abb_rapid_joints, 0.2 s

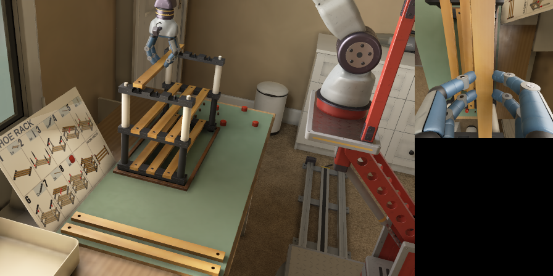R joints -1 39 90 -1 51 0, 786 11 349, 0 -1 -100, 100 3 0, 24, tips 19 -19 146, 18 21 146, -18 20 146, -18 -19 146. Torso joints 573. Base. Camera 331 1356 855, 17 -86 -49, -96 -25 11
MoveAbsJ [-1.2,39.3,89.8,-0.8,51.1,0.3], vmax, fine, tool0;
g_MoveTo 24.0;
Set_thumb [18.6,-19.1,146.1];
Set_index [18.4,20.9,145.7];
Set_middle [-18.4,20.5,145.9];
Set_ring [-18.4,-19.5,146.0];
Set_torso [573.1];
Set_base [0.0,0.0,0.0];

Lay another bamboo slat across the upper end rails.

MoveAbsJ [-1.0,39.4,90.3,-0.3,50.4,0.6], vmax, fine, tool0;
g_MoveTo 9.5;
Set_thumb [18.6,-1.7,138.6];
Set_index [18.4,-4.5,135.2];
Set_middle [-18.4,-6.3,134.4];
Set_ring [-18.4,6.3,134.5];
Set_base [0.0,-0.3,0.0];
